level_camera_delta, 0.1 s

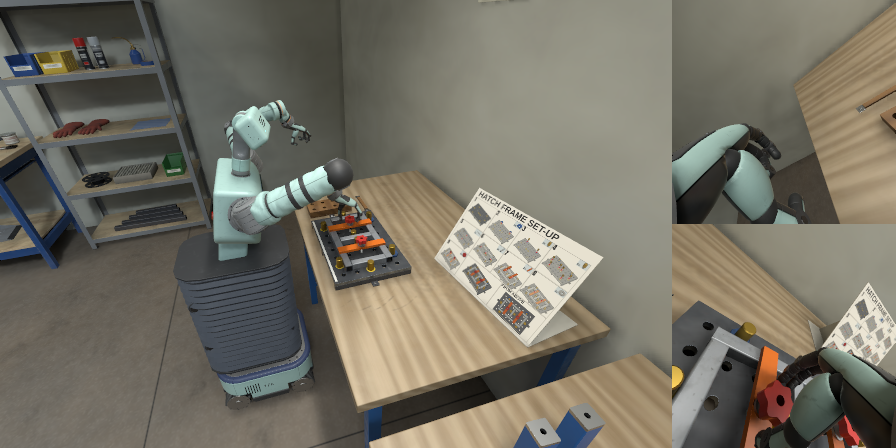R 18 698 1119, 0 100 -1, 98 0 -17, 54, tips 9 4 104, 18 70 105, 3 70 105. L -195 523 1532, 0 100 -1, -82 -1 -57, 29, tips 13 -11 91, 13 -68 92, 5 -36 62. Base. Camera 762, -3 54 84, 100 5 0

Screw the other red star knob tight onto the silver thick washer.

R499500499501500500497t504503501i500500500m500500500 L500499498500500500501t500500500i500500500m500500499
